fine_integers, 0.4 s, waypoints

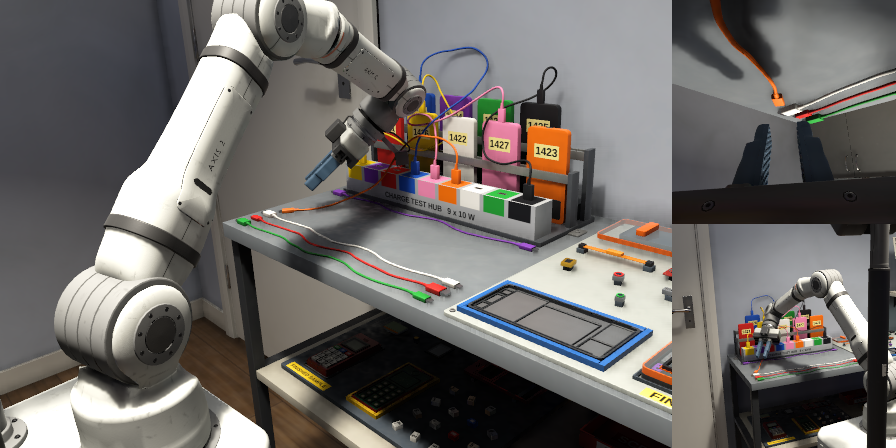R 545 234 842, -53 52 -67, -68 -73 -3, 22. Base. Camera -181 -621 1152, 63 70 -34, 72 -69 -7
54452,23423,84168,-24293,9370,10645,2185,0,0,0

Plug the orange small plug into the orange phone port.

54827,24133,81786,-23063,9784,12132,2185,8,0,0
